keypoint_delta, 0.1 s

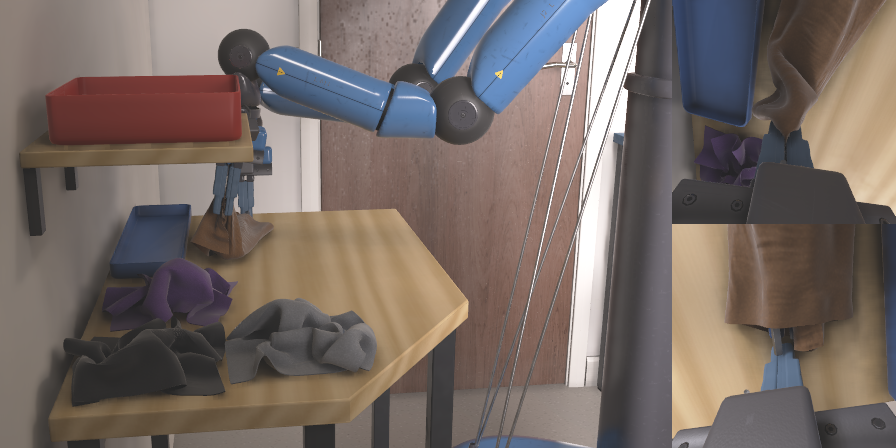R -160 384 1451, 1 99 -14, -100 0 -8, 0. L -170 307 1225, -17 98 -2, 98 17 13, 6. Base. Camera 402, 0 27 96, 100 0 0

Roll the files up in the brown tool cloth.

R500496505504501499495501499 L502502495497499500506501502 B500500500
